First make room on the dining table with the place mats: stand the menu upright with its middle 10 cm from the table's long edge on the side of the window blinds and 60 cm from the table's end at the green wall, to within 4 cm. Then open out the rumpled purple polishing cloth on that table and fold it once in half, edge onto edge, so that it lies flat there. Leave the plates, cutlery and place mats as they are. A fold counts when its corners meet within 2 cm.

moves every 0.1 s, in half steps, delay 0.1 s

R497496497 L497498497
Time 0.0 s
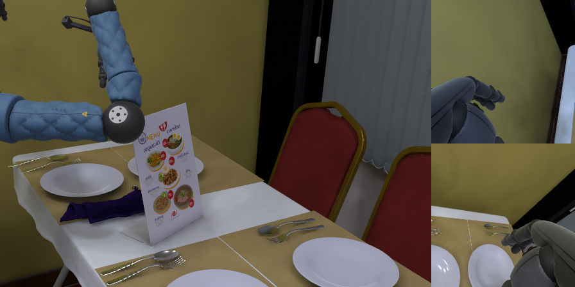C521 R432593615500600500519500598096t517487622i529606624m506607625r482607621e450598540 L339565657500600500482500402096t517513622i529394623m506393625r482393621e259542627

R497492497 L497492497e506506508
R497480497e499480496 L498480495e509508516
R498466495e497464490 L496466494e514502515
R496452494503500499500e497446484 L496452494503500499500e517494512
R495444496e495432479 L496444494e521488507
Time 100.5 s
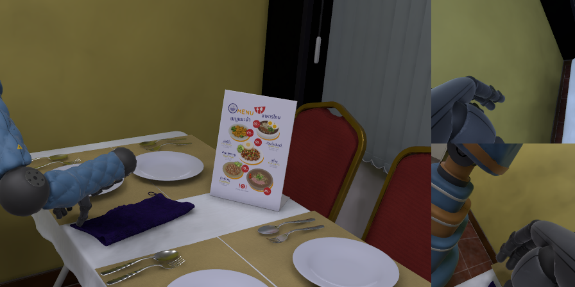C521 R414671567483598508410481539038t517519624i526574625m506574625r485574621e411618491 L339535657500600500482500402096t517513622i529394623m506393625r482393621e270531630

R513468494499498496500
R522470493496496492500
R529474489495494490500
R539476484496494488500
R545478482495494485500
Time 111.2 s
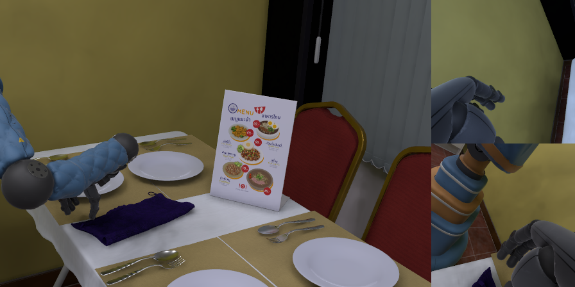C521 R421666565493599510406490532046t517516624i526578625m506578625r485578621e414614490 L339535657500600500482500402096t517513622i529394623m506393625r482393621e270531630

R496510494498508518500
R497512497499504508500
R497512497
R498508499
R498502499500500500500
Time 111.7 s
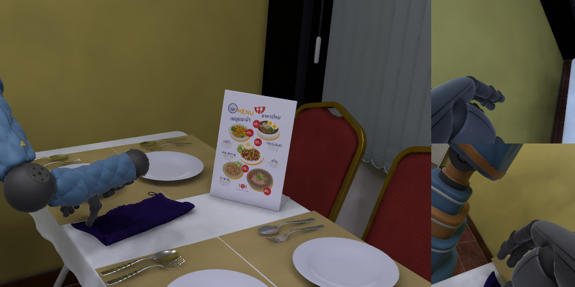C521 R420669564479597509411477538046t517516624i526578625m506578625r485578621e414617492 L339535657500600500482500402096t517513622i529394623m506393625r482393621e270531630

hold
hold
R494496498
R492496499501500498500
R489496502499500496500
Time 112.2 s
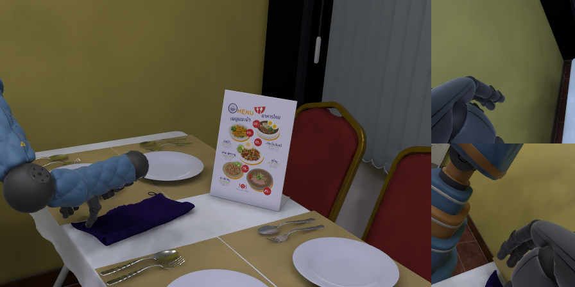C521 R419670564479597509411477538046t517516624i526578625m506578625r485578621e414617492 L339535657500600500482500402096t517513622i529394623m506393625r482393621e270531630

R486494504
R484494503
R484496503
R483498505
R483498507
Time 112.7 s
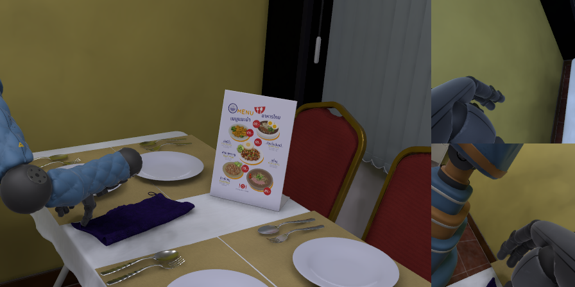C521 R416670566480598509410478538046t517516624i526578625m506578625r485578621e412617491 L339535657500600500482500402096t517513622i529394623m506393625r482393621e270531630

R483500505
R486504504
R489504502501500498500
R491504501
hold
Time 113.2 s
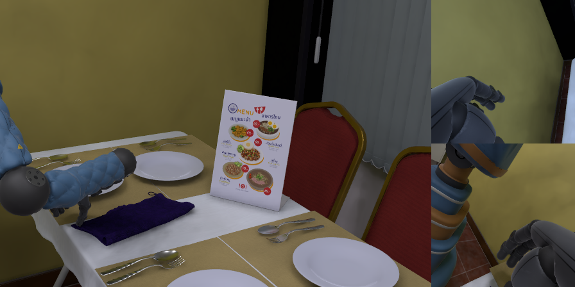C521 R413671567481598509410479538046t517516624i526578625m506578625r485578621e411618491 L339535657500600500482500402096t517513622i529394623m506393625r482393621e270531630

hold
R498492499
R498486499
R499476497
R501470496498500499500
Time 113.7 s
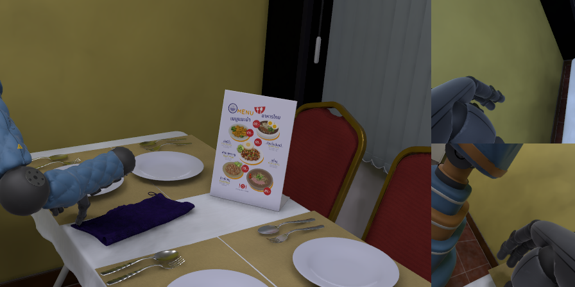C521 R412670567481598509410479538046t517516624i526578625m506578625r485578621e411618491 L339535657500600500482500402096t517513622i529394623m506393625r482393621e270531630

R511470493497498497500
R522472491498498493500
R534476489497496490500
R539480484496494488500
R545480482494494487500
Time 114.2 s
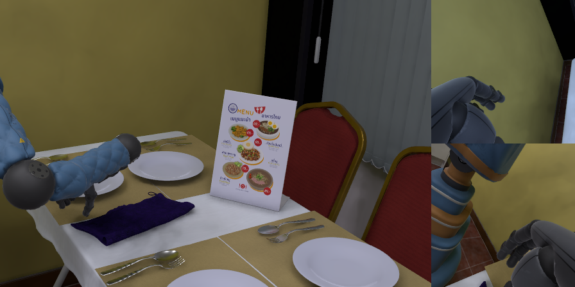C521 R419663565486599506408485536046t517516624i526578625m506578625r485578621e414614490 L339535657500600500482500402096t517513622i529394623m506393625r482393621e270531630

R547480481495494485500
R546480482495494485500
R542482483496494488500
R532486488497496490500
R518490491498498493500
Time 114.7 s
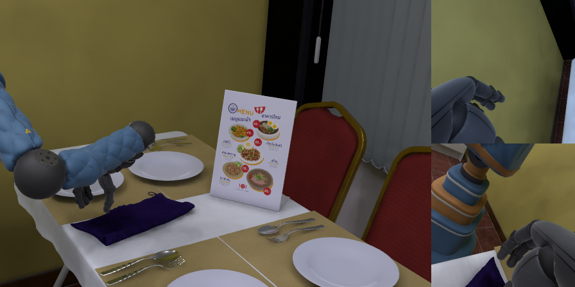C521 R432658560498600501405498532046t517516624i526578625m506578625r485578621e419609491 L339535657500600500482500402096t517513622i529394623m506393625r482393621e270531630

R506494494
hold
hold
hold
R491500501499500497500
R483506505498498495500
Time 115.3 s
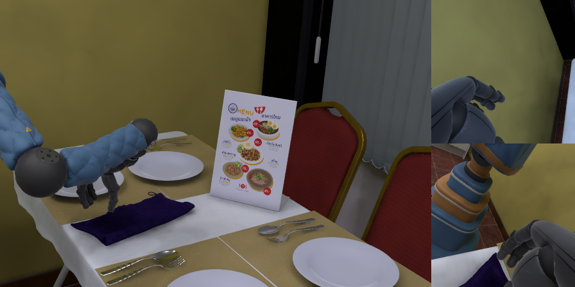C521 R433658560500600500405500531046t517516624i526578625m506578625r485578621e420608491 L339535657500600500482500402096t517513622i529394623m506393625r482393621e270531630

R471514511497496490500
R461520516498494489500
R456522516496494486500
R457524514496496486500e504500506
R461526514496496488500
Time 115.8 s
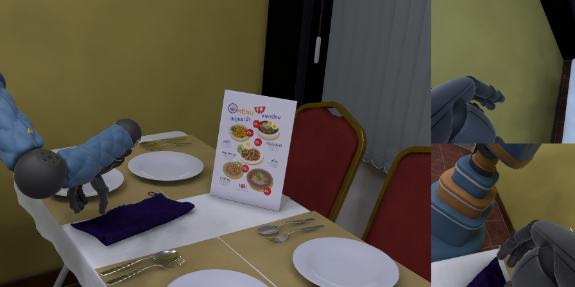C521 R426663563509600497404509527046t517516624i526578625m506578625r485578621e420609491 L339535657500600500482500402096t517513622i529394623m506393625r482393621e270531630

R466526511497496490500
R479524505
R489524500501498498500
R497520497
R501512496
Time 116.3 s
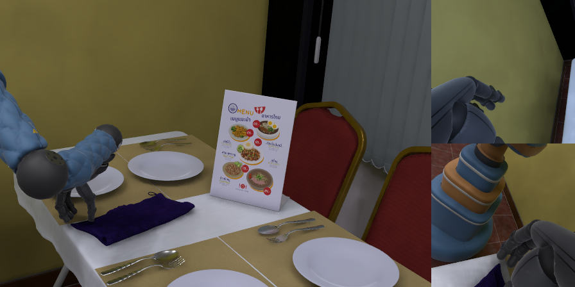C521 R419670565516599495405517524046t517516624i526578625m506578625r485578621e420610492 L339535657500600500482500402096t517513622i529394623m506393625r482393621e270531630

R502504494
R502500494
R505496493
R505494493
R504492495
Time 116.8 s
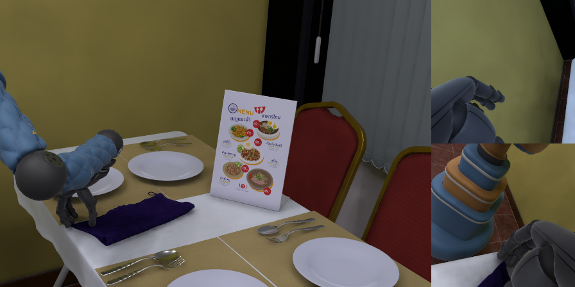C521 R421673564516599496404517524046t517516624i526578625m506578625r485578621e420610492 L339535657500600500482500402096t517513622i529394623m506393625r482393621e270531630

R503490497
R503490497
R503492497
R501494498
R498494499
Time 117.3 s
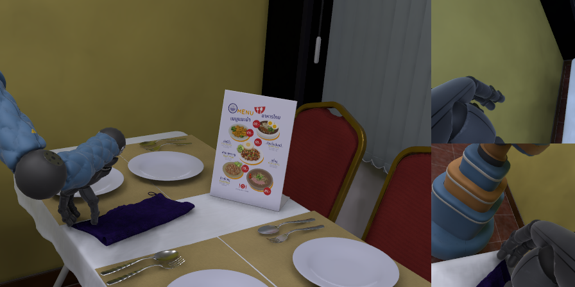C521 R422671564516599496404517524046t517516624i526578625m506578625r485578621e420609492 L339535657500600500482500402096t517513622i529394623m506393625r482393621e270531630

R496492501
R491490501
R490486503
R493480502
R503472499501502503500
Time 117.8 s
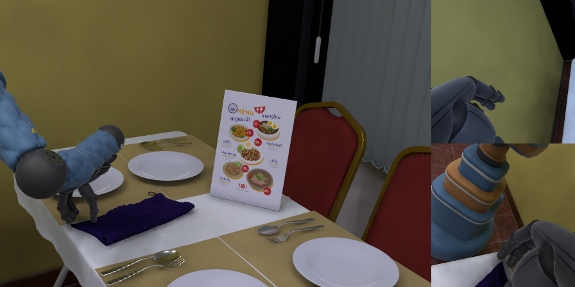C521 R421669564516599496404517524046t517516624i526578625m506578625r485578621e420609492 L339535657500600500482500402096t517513622i529394623m506393625r482393621e270531630

R513468494502504505500
R526468488503504510500
R538470484504504514500
R544472484505506517500
R542474483505508515500
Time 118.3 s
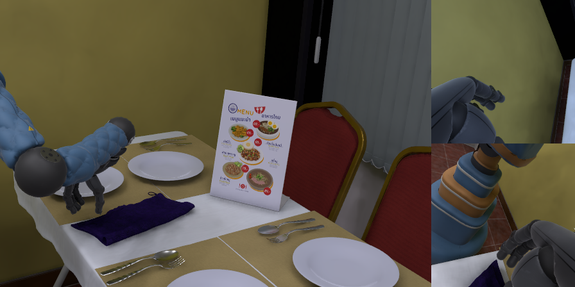C521 R426662562509600497404509527046t517516624i526578625m506578625r485578621e420608491 L339535657500600500482500402096t517513622i529394623m506393625r482393621e270531630

R530480487502506511500
R518488491500502506500
R508492496
R501496498500500500500
hold
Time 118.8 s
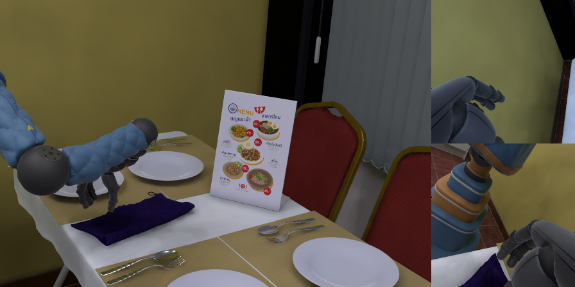C521 R433658560500600500405500531046t517516624i526578625m506578625r485578621e421607491 L339535657500600500482500402096t517513622i529394623m506393625r482393621e270531630

hold
R503488499500504500500t500498500i500502500m500502500r500502500
R509478499500506500500t500492500i501507500m500508500r499508500
R517464500501512498500t500487500i501512500m500513500r499513500
R525454502501518498500t500484500i501516500m500516500r499516500
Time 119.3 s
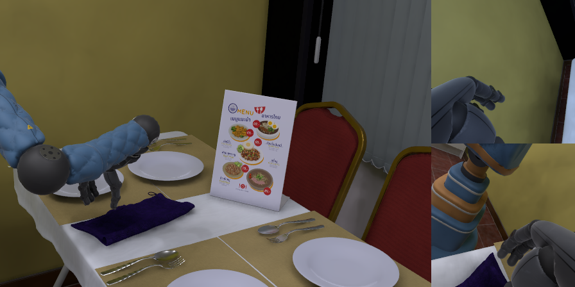C521 R435655560500600500406500534055t517511624i527583625m506583625r484583621e421607491 L339535657500600500482500402096t517513622i529394623m506393625r482393621e270531630

R531450502500522500500t500482499i502517500m500517500r499513500
R537452504500526500500t500483498i502516499m500516500r499516500
R540462508500530500500
R540472508500530500500
R540476508501530498500
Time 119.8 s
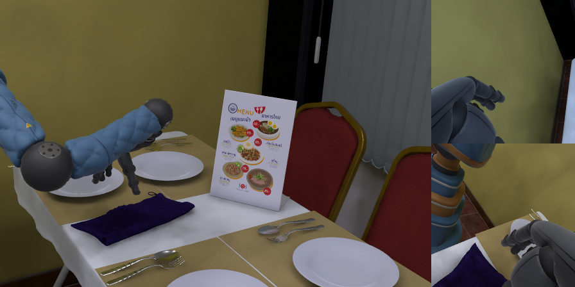C521 R445644562500600500417500556096t516488622i529605624m506606625r482606621e423605492 L339535657500600500482500402096t517513622i529394623m506393625r482393621e270531630

R540478508501530498500
R538478507500528500500
R538478507500528500500
R538478507500528500500e511490506
R538478507500530500500e511490506
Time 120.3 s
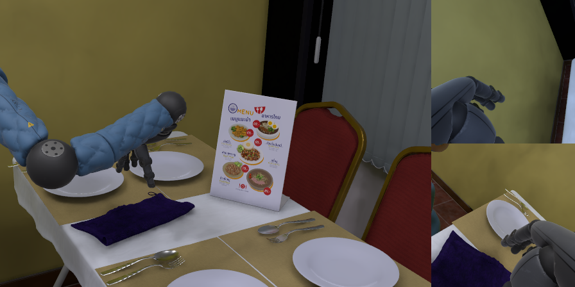C521 R456638564500600500436500577096t516487622i529605624m506606625r482607621e425605493 L339535657500600500482500402096t517513622i529394623m506393625r482393621e270531630

R540478508501530498500e511490506
R540478508501530498500
R540478506498530499500
R540478508500530500500
R536478506501528498500
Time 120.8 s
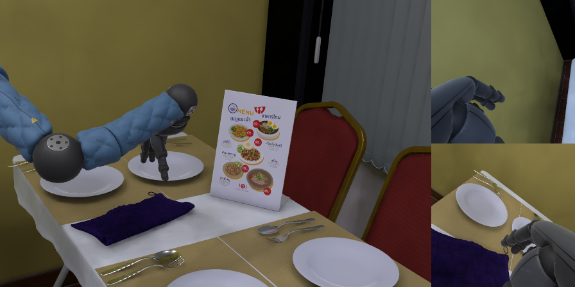C521 R468633567500600500460500592096t516487622i529605624m506607625r482607621e427602495 L339535657500600500482500402096t517513622i529394623m506393625r482393621e270531630

R530482504501524498500
R520486503500516500500
R512490502500510500500
R506492500
R501496498501502498500
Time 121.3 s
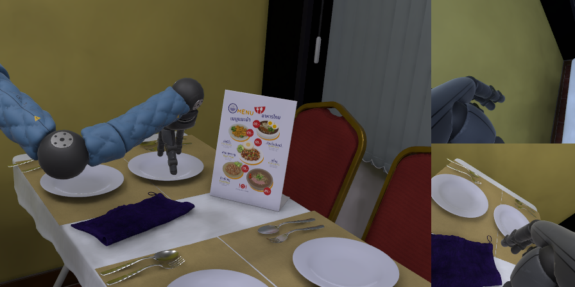C521 R475630568500600500476500597096t516487622i529605624m506607625r482607621e429601497 L339535657500600500482500402096t517513622i529394623m506393625r482393621e270531630

hold
hold
R496496499
hold
R496496499
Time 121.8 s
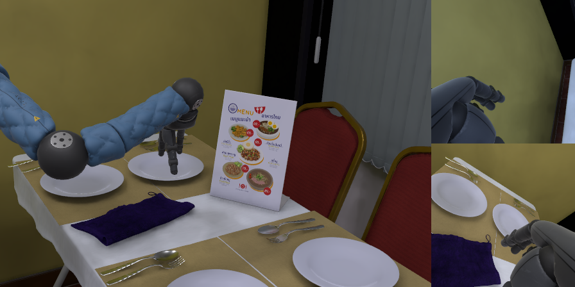C521 R475630568500600500477500597096t516487622i529605624m506607625r482607621e429601496 L339535657500600500482500402096t517513622i529394623m506393625r482393621e270531630

hold
R496496499
hold
hold
hold
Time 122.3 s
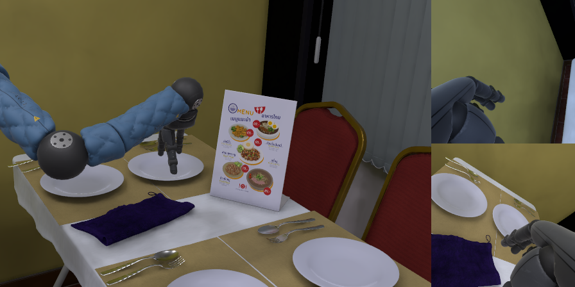C521 R475630568500600500477500597096t516487622i529605624m506607625r482607621e429601496 L339535657500600500482500402096t517513622i529394623m506393625r482393621e270531630

done
